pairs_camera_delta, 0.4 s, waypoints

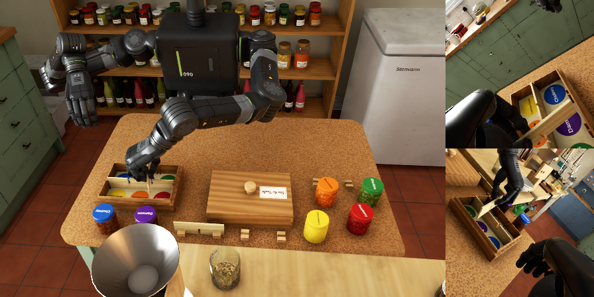R -390 -94 1029, 7 83 55, 27 51 -81, 60, tips 14 9 124, 21 84 125, 4 84 125, -13 85 122, -28 87 109. L -203 71 904, 0 75 66, 100 -6 7, 0, tips 17 -37 124, 24 -51 124, 4 -49 122, -10 -43 56, -22 -41 51. Base. Camera 1590, -3 -75 -66

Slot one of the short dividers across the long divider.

R: position x=+0 y=+0 z=+0 rotation rx=+0.0 ry=+0.0 rz=+0.0 grip=+1 thumb thumb_x=+0 thumb_y=+0 thumb_z=+0 index index_x=+0 index_y=+0 index_z=+0 middle middle_x=+0 middle_y=+0 middle_z=+0 ring ring_x=+0 ring_y=-1 ring_z=+0 little little_x=+0 little_y=+0 little_z=+0 | L: position x=+1 y=+0 z=+0 rotation rx=+1.8 ry=+2.4 rz=+2.3 thumb thumb_x=+1 thumb_y=-28 thumb_z=-13 index index_x=-5 index_y=+17 index_z=-9 middle middle_x=+2 middle_y=+5 middle_z=-3 ring ring_x=+0 ring_y=+0 ring_z=+0 little little_x=+1 little_y=+1 little_z=+1
